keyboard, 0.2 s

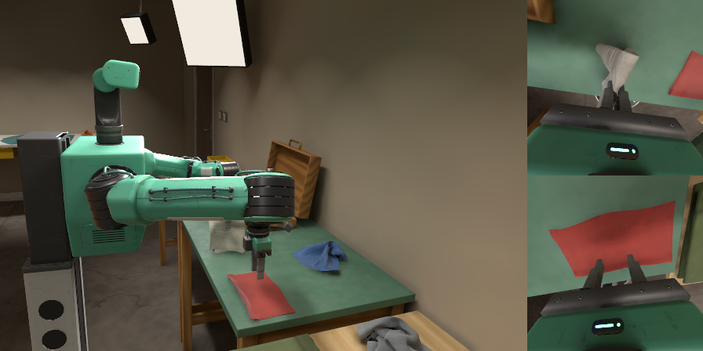R -1 571 1103, 0 100 0, 32 0 -95, 44. L -121 538 1400, 0 100 -1, 36 0 -93, 7. Base. Camera 648, 1 24 97, 100 -3 0

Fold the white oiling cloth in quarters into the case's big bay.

L> d2 r26 w4 x1
